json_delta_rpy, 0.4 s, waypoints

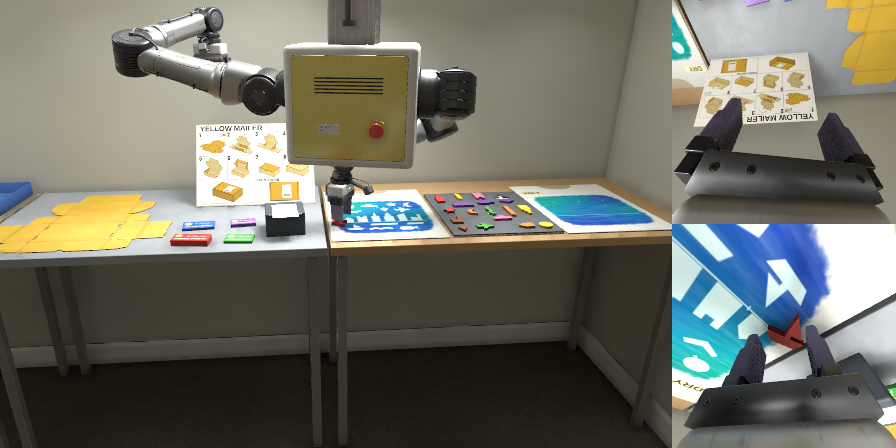R 267 79 44, 0 0 -100, -97 24 0, 51. L 366 515 446, 0 0 -100, 0 100 0, 94. Base. Camera -1267 -189 613, 92 17 -36, 18 -98 -1

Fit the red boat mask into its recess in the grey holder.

{"right": {"position": {"x": 0.4, "y": -0.2, "z": -20.7}, "rotation": {"roll": 0.1, "pitch": 0.0, "yaw": -0.1}}, "left": {"position": {"x": -0.3, "y": 0.0, "z": 0.3}}, "base": {"forward": 0.1, "left": 0.0, "turn_left": 0.0}}
